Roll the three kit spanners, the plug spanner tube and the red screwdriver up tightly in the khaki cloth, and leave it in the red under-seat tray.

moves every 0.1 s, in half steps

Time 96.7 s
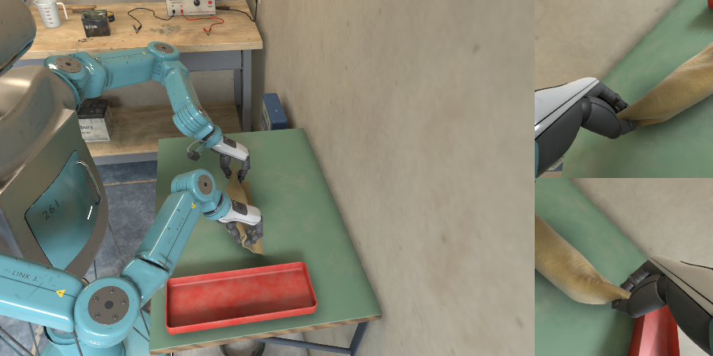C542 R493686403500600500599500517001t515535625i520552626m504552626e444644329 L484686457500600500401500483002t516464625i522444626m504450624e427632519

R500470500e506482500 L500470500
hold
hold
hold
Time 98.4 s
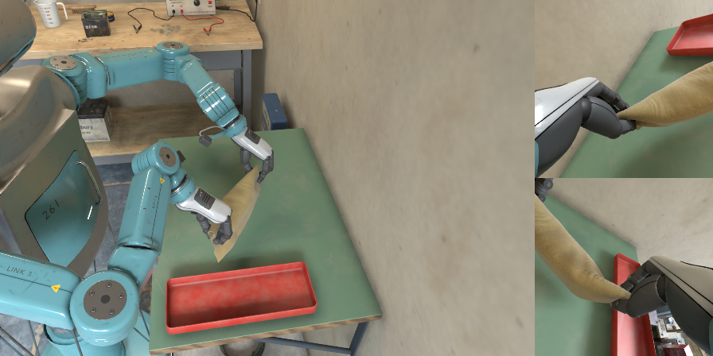C542 R477672392500600500595500470001t514535625i520551626m504552626e446637327 L500672441500600500403500524001t517463624i522444626m504450624e439627511

R459488489501536502500e517430514 L538486439500532500500
R462492492500538500500e516420518 L535492435499532498500
R467494493500538500500e511426524 L532496434499530498500
R467500495501538502500e507442531 L529500431500530500500
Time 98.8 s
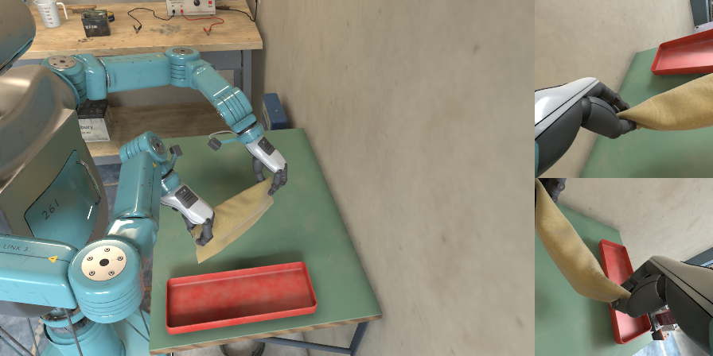C542 R469670390501600500584499445001t514535625i520551626m504552626e449622331 L508670428500600500411500546001t517463624i522444626m504450624e447627501

R472504498501538502500e504454534 L526502427500532500500
R475506501501538502500e502466535 L523508424499532498500
R478508504500538500500e500476535 L521510425499532498500
R482512501500536500500e500488527 L516514422500530500500
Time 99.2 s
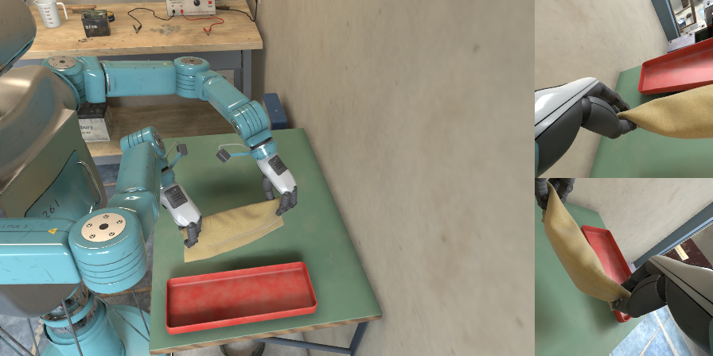C542 R463672390500600500565500424001t514535625i520551626m504552626e450615338 L513672412500600500424500565001t517463624i522444626m504450624e455628488

R488516493501534502500e499496519 L515516418498528501500
R496522474501522502500e500488492 L513520419498520501500
R504524451500510500500e499468467 L513524423499510498500
R507524439500504500500e497462455 L512524430499504498500
